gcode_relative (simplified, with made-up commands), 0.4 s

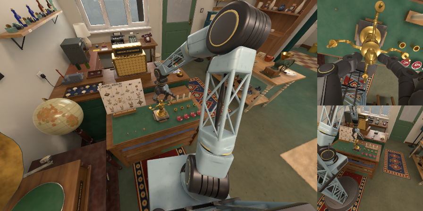R 647 81 241, 0 0 -100, 34 -94 0, 34, tips 0 -30 175, 30 124 157, 0 27 178, -30 124 157. Base. Head -8 49. Camera 17 193 909, 65 -9 -75, -14 -99 0

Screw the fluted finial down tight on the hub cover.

G91 G1 X0.1 Y-0.1 Z0.4 A0.1 B-0.1 C42.3 S34.7
